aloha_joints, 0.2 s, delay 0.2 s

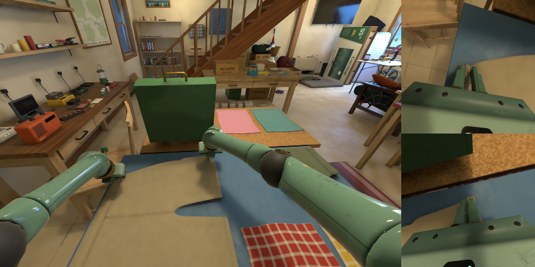R joints 75 17 -72 35 66 -62 58, 718 -282 798, 49 -13 -86, -27 -96 -1, 6. L joints 77 7 -76 29 80 -54 23, 720 147 798, 49 -13 -86, -26 -96 0, 15. Torso joints 279. Base. Head -20 34. Camera 144 -30 1339, 79 -28 -55, -34 -94 -1
[1.346, 0.124, -1.333, 0.509, 1.392, -0.944, 0.406, 0.14, 1.313, 0.305, -1.259, 0.617, 1.147, -1.080, 1.008, 0.05, 0.279, 0.000, 0.000, 0.000, -0.350, 0.601]

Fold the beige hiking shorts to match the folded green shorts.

[1.341, 0.119, -1.335, 0.506, 1.387, -0.933, 0.396, 0.06, 1.310, 0.302, -1.258, 0.612, 1.144, -1.068, 1.002, 0.00, 0.278, 0.000, 0.000, 0.000, -0.350, 0.602]
